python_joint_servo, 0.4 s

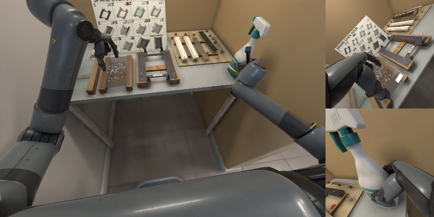R joints 1 65 -14 108 -2 -64 148, 617 -495 49, 84 2 -54, 5 -100 3, 50, tips 18 13 124, 27 80 125, 6 79 125, -15 77 121. L joints 44 29 -15 113 38 -104 22, 600 143 142, 0 1 -100, -94 35 1, 51, tips 16 0 123, 28 -92 125, 6 -43 75, -13 -40 66. Torso joints 531. Base. Camera 122 -11 445, 57 -8 -82, -14 -99 0
right.servo_j([0.025, 1.129, -0.246, 1.894, -0.035, -1.121, 2.591])
right.gripper.move(0.050)
right.move_thumb(0.018, 0.013, 0.124)
right.move_index(0.027, 0.080, 0.125)
right.move_middle(0.006, 0.079, 0.125)
right.move_ring(-0.015, 0.077, 0.121)
left.servo_j([0.760, 0.507, -0.256, 1.968, 0.672, -1.810, 0.381])
left.gripper.move(0.051)
left.move_thumb(0.016, 0.000, 0.123)
left.move_index(0.028, -0.092, 0.125)
left.move_middle(0.006, -0.043, 0.075)
left.move_ring(-0.013, -0.040, 0.066)
torso.move(0.531)
base.move(0.000, 0.000, 0.000)

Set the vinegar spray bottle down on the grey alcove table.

right.servo_j([0.026, 1.128, -0.247, 1.893, -0.037, -1.121, 2.591])
right.move_thumb(0.019, 0.012, 0.124)
right.move_index(0.027, 0.081, 0.125)
right.move_middle(0.006, 0.080, 0.125)
right.move_ring(-0.015, 0.078, 0.121)
left.move_thumb(0.017, 0.000, 0.123)
left.move_index(0.028, -0.092, 0.124)
base.move(0.000, 0.000, -0.001)
